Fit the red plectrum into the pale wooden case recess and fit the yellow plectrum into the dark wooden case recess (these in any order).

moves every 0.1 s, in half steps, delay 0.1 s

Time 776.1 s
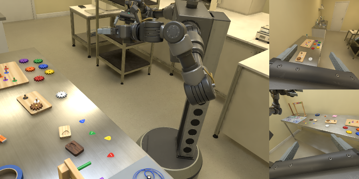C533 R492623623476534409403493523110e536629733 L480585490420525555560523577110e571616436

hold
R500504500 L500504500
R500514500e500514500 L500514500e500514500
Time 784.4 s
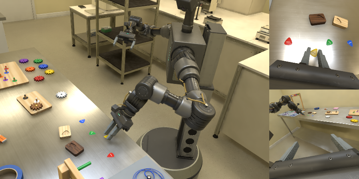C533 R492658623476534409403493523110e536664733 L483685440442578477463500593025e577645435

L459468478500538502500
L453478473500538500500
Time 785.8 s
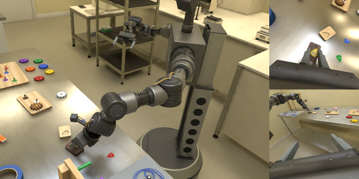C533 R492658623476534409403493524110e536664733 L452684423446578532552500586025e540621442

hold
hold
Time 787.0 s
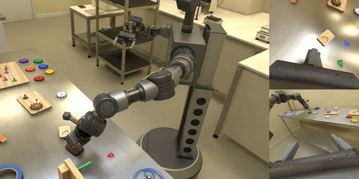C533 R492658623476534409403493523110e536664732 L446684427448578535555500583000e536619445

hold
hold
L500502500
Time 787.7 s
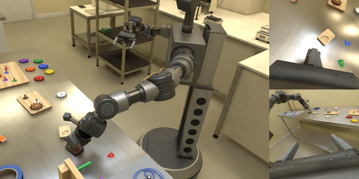C533 R492658623476534409403493523110e536664732 L447685427448578535555500583000e536620444

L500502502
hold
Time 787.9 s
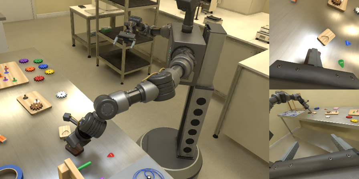C533 R492658623476534409403493523110e536664732 L447685427448578535555500583000e536620444

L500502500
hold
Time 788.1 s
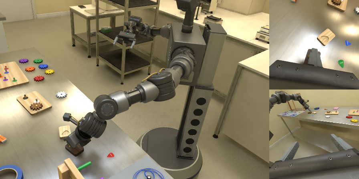C533 R492658623476534409403493523110e536664732 L447686427448578535555500583000e536620444

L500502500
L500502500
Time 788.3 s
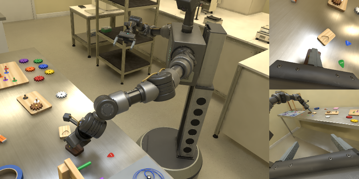C533 R492658623476534409403493523110e536664732 L446686427448578535555500583000e536620444

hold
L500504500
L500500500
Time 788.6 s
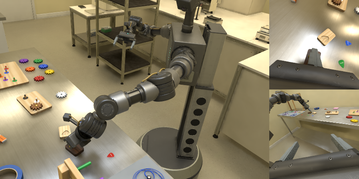C533 R492658623476534409403493523110e536664732 L446686427448578535555500583000e536620444

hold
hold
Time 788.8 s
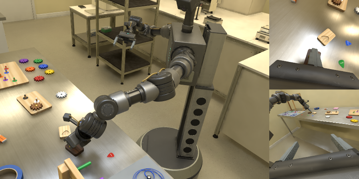C533 R492658623476534409403493523110e536664732 L446686427448578535555500583000e536620444

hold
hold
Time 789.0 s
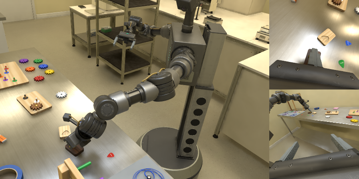C533 R492658623476534409403493523110e536664732 L446686427448578535555500583000e536620444

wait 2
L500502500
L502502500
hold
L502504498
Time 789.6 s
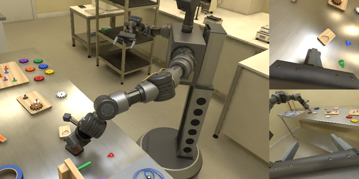C533 R492658623476534409403493523110e536664732 L447686427448578535555500583000e536620444

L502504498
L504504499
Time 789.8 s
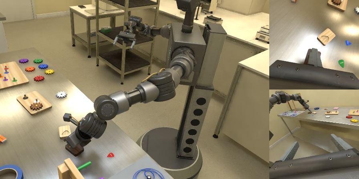C533 R492658623476534409403493523110e536664733 L447686427448578535555500583000e536620444

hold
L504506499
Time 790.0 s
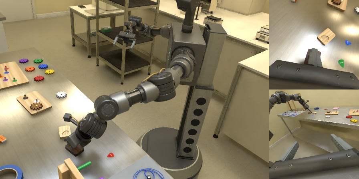C533 R492658623476534409403493523110e536664733 L447686427448578535555500583000e536620444

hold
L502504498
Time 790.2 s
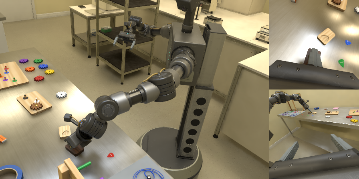C533 R492658623476534409403493523110e536664732 L447686427447578535555500583000e537620444

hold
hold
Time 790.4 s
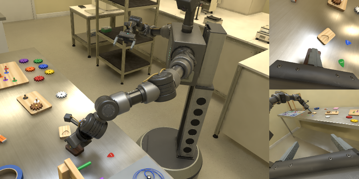C533 R492658623476534409403493523110e536664732 L447686427448578535555500583000e537621444

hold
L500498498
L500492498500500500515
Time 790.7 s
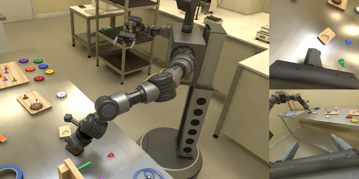C533 R492658623476534409403493523110e536664732 L447686427448578535555500583000e537620444

L500486500
L500482502500500500530
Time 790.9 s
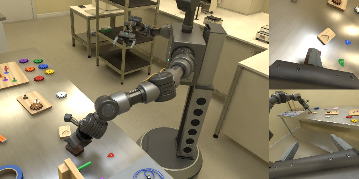C533 R492658623476534409403493523110e536664732 L447685426447578535555500583005e537620444

L500484502
L500484500500500500526
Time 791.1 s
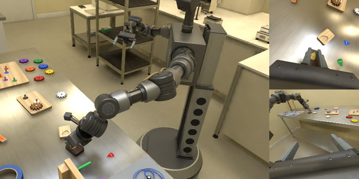C533 R492658623476534409403493523110e536664732 L447683427448578535555500584030e537619444

L500488500
L500492500
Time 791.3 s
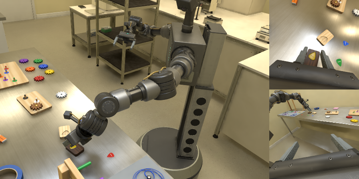C533 R492658623476534409403493523110e536664733 L447682427447578535555500584045e537618444

hold
hold
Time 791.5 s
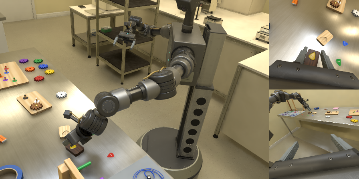C533 R492658623476534409403493523110e536664733 L447682427448578535555500583045e537618444

hold
L506490499500490500496
L519478495500480500500
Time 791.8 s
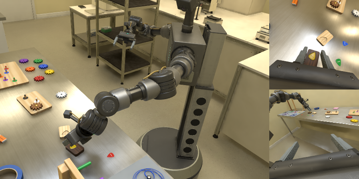C533 R492658623476534409403493523110e536664733 L447681427447578534555500584045e538618444

L550474491500470500500
L579476487500464500500e609568458
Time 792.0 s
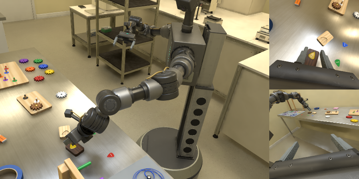C533 R491658623476534409403493523110e536664732 L450679426444578530547500588041e546619440

L599490485500462500500
L605502482500464500500
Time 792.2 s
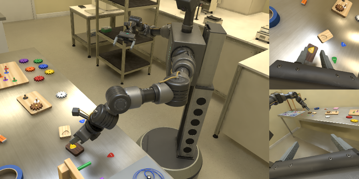C533 R492658623476534409403493523110e536664732 L459676424441577522534500594041e558631436

L593512486502468500500e575618496
L583518487502470498500e566574501
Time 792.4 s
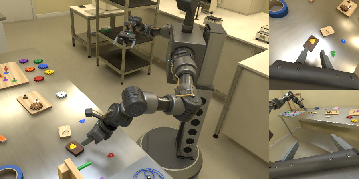C533 R492658623476534409403493523110e536664733 L469677422437577514522500598041e566645436

L577518486500472498500e572544504
L575524486498468498500e578542509
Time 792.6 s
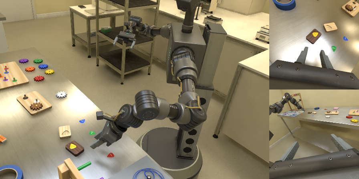C533 R492658623476534409403493523110e536664733 L477679421437577508512500599041e574650436

L571534485500464500500e579536511
L548534488500466500500e563518509
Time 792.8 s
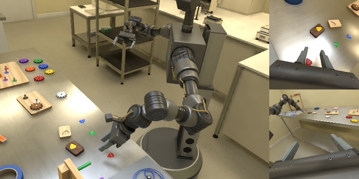C533 R492658623476534409403493523110e536664732 L485681419436577500500500600041e582654437

L523526495500474500500e540504505
L506514501500486500500e516500502
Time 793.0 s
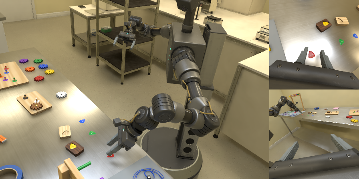C533 R492657623476534409403493523110e536664732 L489685418437577492488500599041e587655437

Le506500501
hold
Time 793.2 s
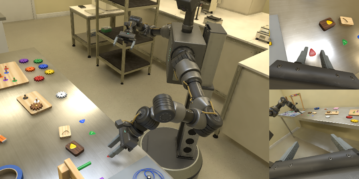C533 R492658623476534409403493523110e536664732 L490686418437577490484500599041e587655438

L500500498
hold
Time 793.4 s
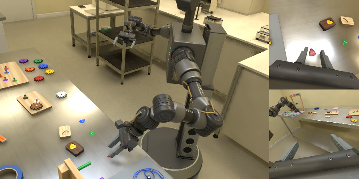C533 R492658623476534409403493523110e536664732 L490686418437577490484500599041e587655437

L500502500500500500492
L500504500500498500500
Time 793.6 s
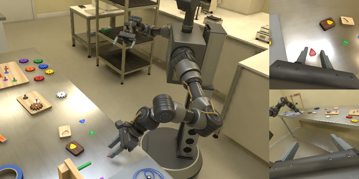C533 R492658623476534409403493523110e536664732 L490686418437577490484500599041e587655437

L500508498500496500500
L500510498500496500500
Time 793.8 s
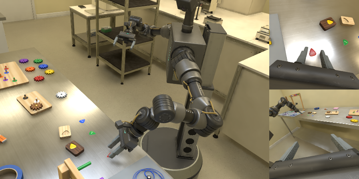C533 R492658623476534409403493523110e536664732 L490687418437577489483500599041e588655438

L500510498
L500508500
